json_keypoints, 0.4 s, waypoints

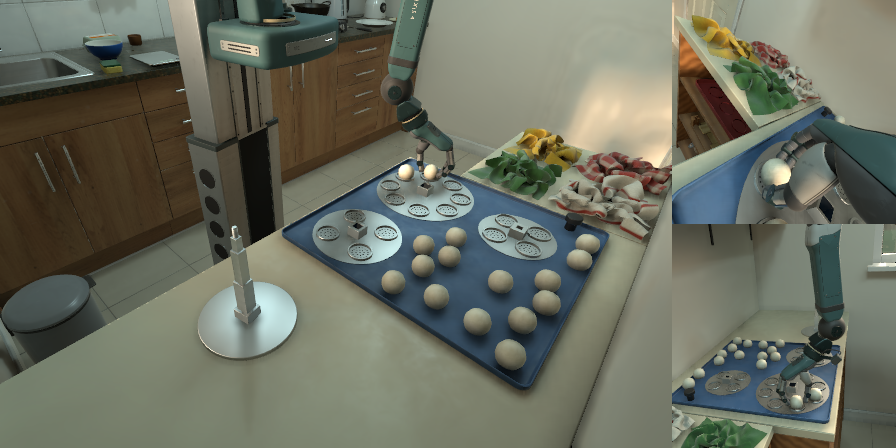R 468 136 32, -1 11 -99, 99 13 0, 35, tips 15 19 124, 21 70 125, 4 68 125. Base. Camera 701 -770 494, -40 70 -59, 85 52 3
{"arm": {"points": [469.4, 123.4, 151.0, 440.6, 132.6, 31.7, 494.6, 139.7, 31.7], "thumb": [15.2, 19.4, 124.4], "index": [21.2, 70.1, 125.0], "middle": [3.7, 67.8, 125.3]}, "base": [0.0, 0.0, 0.000]}

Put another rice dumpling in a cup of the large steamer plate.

{"arm": {"points": [469.5, 123.2, 150.8, 433.6, 131.5, 31.5, 501.8, 140.6, 31.5], "thumb": [15.2, 15.1, 124.4], "index": [21.2, 78.1, 125.0], "middle": [3.7, 78.8, 125.3]}}
